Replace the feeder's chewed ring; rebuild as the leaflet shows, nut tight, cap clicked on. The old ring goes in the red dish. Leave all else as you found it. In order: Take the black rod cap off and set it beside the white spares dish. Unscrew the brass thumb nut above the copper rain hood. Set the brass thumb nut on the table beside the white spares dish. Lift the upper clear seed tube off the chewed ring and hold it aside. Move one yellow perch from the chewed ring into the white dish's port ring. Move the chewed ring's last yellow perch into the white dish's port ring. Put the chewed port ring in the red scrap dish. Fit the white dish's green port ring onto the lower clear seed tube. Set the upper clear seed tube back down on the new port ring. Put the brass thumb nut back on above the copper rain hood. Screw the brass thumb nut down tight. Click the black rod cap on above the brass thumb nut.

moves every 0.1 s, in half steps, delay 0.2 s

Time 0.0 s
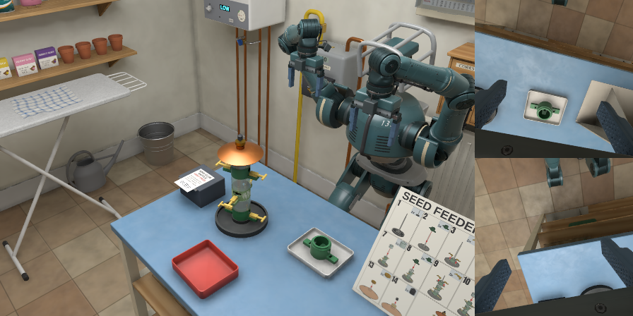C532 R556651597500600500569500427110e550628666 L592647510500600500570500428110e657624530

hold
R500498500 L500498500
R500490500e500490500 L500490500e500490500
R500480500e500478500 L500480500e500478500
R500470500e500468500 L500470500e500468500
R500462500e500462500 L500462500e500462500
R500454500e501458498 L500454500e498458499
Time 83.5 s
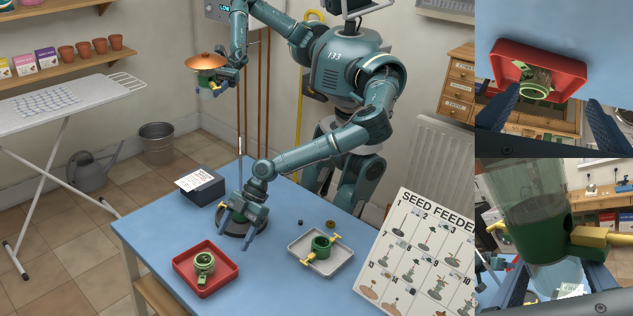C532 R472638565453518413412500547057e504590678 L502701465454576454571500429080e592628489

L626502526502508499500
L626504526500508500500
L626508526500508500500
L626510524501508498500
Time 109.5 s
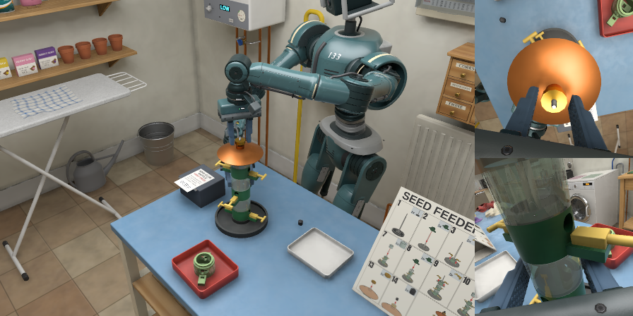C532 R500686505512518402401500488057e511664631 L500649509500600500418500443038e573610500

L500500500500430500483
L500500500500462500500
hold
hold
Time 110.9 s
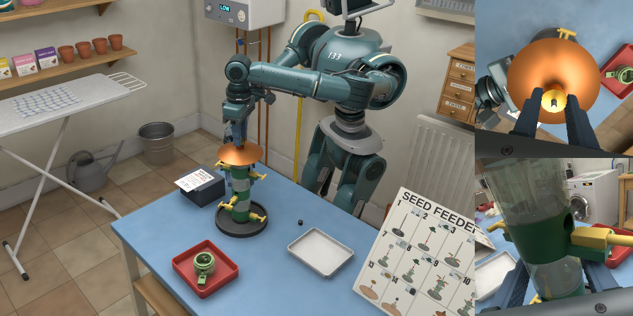C532 R500686505512518402401500488057e511664631 L500649509500600500457500410028e573609500

L500500500500606500500
L500500500500618500500
L500500500500620500500
L500500500500620500500
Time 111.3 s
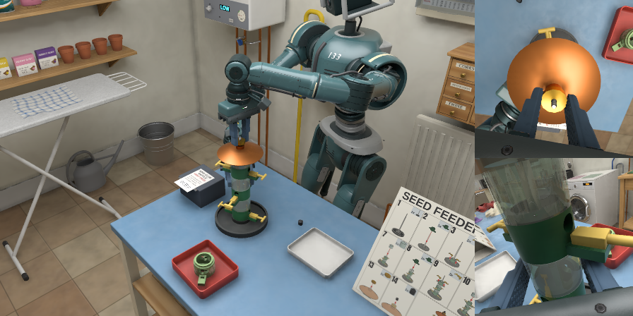C532 R500686505512518402401500488057e511664631 L500649509500600500411500455028e573611500

L500500500500622500500e500500500
L500500500501622498500
L500500500501620498500
L500500500500620500500
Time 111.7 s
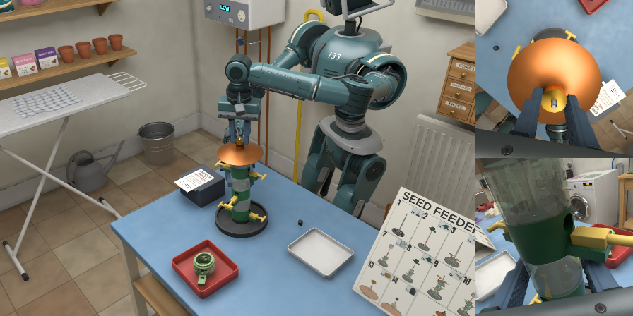C532 R500686505512518402401500488057e511664631 L500649509500600500409500541028e573611499

L500500500500622500500
L500500500502622501500
L498502501502620501500
L499502502502620501500
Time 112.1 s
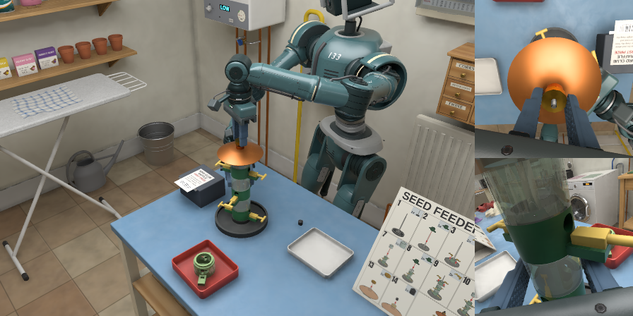C532 R500686505512518402401500488057e511664632 L500649509500600500475500597028e572613499

L499502502500620500500e500500500
L499502502500622500500
L499502502502622499500
L499502502502620499500
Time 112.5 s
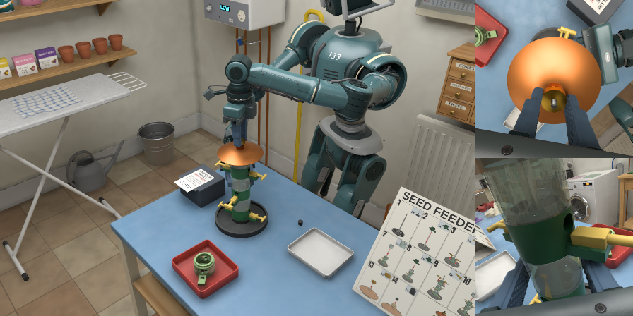C532 R500686505512518402401500488057e511664632 L500649509500600500559501581028e572614499

L499502502500620500500
L499502502500622500500
L499502502501622498500
L500502500501620498500
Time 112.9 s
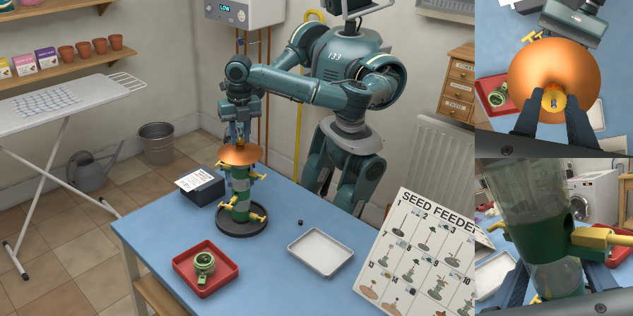C532 R500686505512518402401500488057e511664632 L500649509499600500600501506028e572615499

L500502500501620498500e502496501
L500502500501620498500
L498502499501618498500
L498502501501596498500
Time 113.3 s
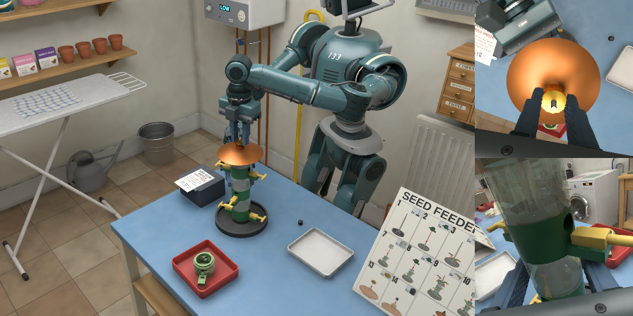C532 R500686505512518402401500488057e511664631 L500649509500600500567500426027e572615499

L498502501500566500511
L498502501500514500500
L500500500500462500500
L500498500500418500500
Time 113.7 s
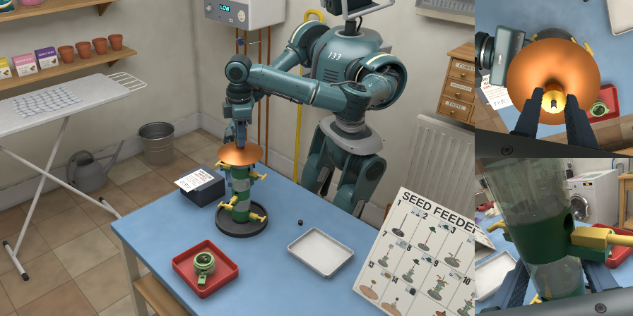C532 R500686505512518402401500488057e511664632 L500650509500600500513500401035e571616499

L501498498500392500500
L500500500500382500500
L500500500500380500500
L500500500500380500500
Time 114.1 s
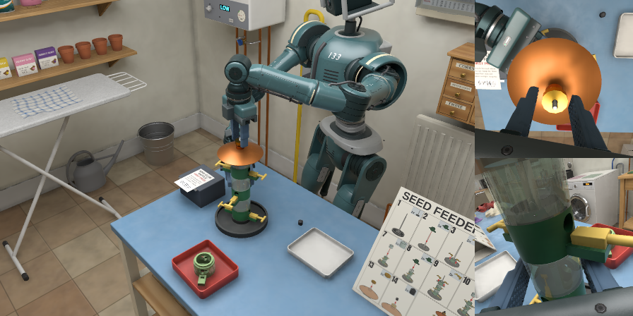C532 R500686505512518402401500488057e511664631 L500650509500600500569500428038e571616499

L500500500500380500500e502490501
L500500500498380499500
L500500500498378499500
L500502500500378500500
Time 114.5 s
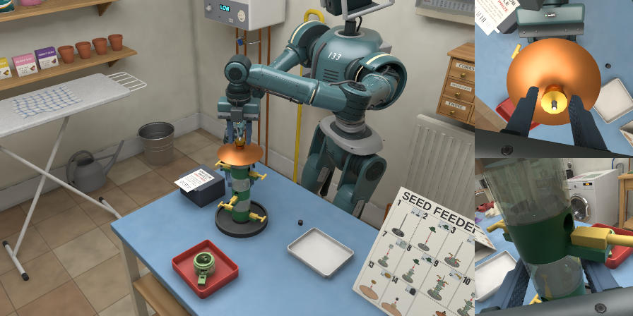C532 R500686505512518402401500488057e511664631 L500650509500600500598500519038e572614499

L500500500499380502500
L500500500500380500500
L500500500500380500500
L500500500498380499500e504490501
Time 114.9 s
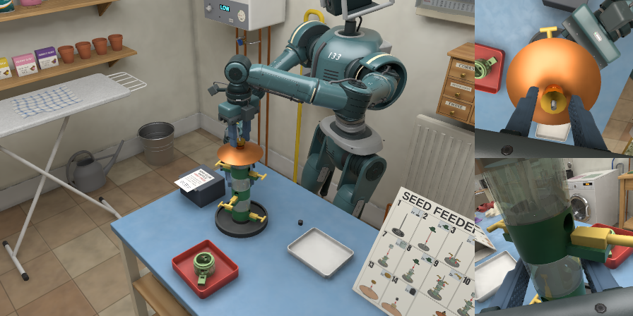C532 R500686505512518402401500488057e511664632 L500650509500600500557500582038e572614499

L500500500498378499500
L500498500500378500500
L500500500500380500500
L501500498500380500500
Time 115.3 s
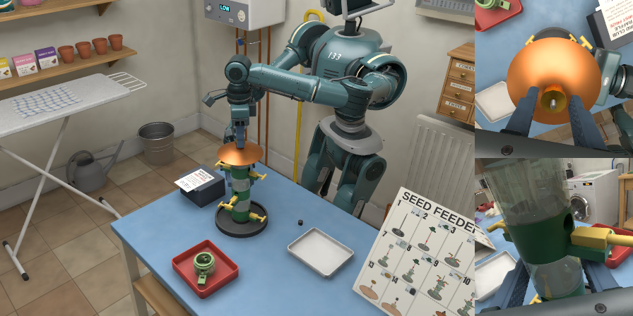C532 R500686505512518402401500488057e511664631 L500650509500600500471500596038e572613499

L500500500500380500500
L500500500498380499500
L500500500498380499500e501488502
L500500500500378500500
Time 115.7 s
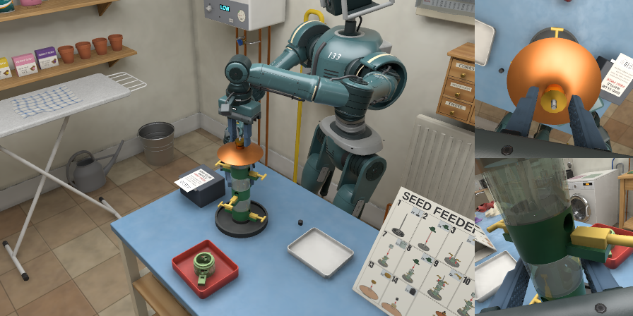C532 R500686505512518402401500488057e511664631 L500650509500600500408500538038e573612499

L500500500500378500500
L500500500500380500500
L500500500500384500500
L500500500500404500500
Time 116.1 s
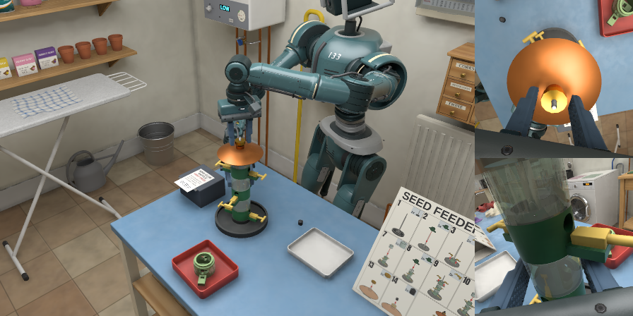C532 R500686505512518402401500488057e511664631 L500650509500600500412500452038e573610500

L500500500500430500483
L500500500500462500500
hold
hold
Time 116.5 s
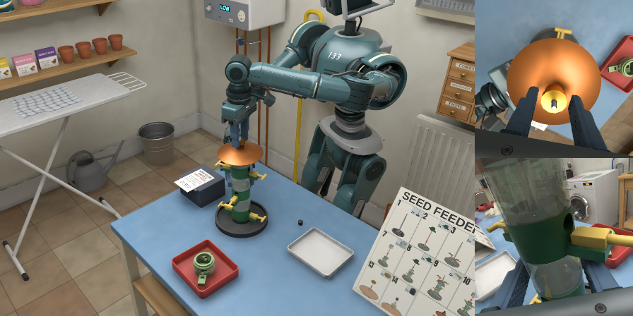C532 R500686505512518402401500488057e511664631 L500650509500600500459500409029e573609500

hold
hold
L500500500500526500490
L500500500500554500500
L500500500500584500500e498498501
